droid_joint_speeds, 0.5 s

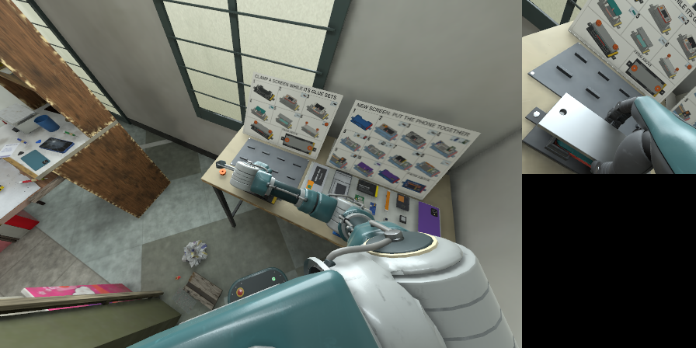R joints 23 28 -49 110 -2 -105 89, 476 -126 62, 0 0 -100, 71 -70 0, 52, tips 16 14 124, 24 81 126, 7 81 125, -10 43 56, -22 42 50. Torso joints 838. Base. Head -18 57. Camera 119 -25 691, 51 -17 -84, -32 -95 0

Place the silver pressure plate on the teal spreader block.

[-0.02, -0.01, -0.01, -0.06, -0.02, 0.06, 0.02, 0.61, 0.000, 0.000, 0.000, 0.000, 0.000, 0.000, 0.000, 0.000, 0.000, 0.000, 0.000, 0.000, 0.000, 0.000, 0.000, 0.000, 0.000, 0.000, 0.000, 0.00, 0.00]
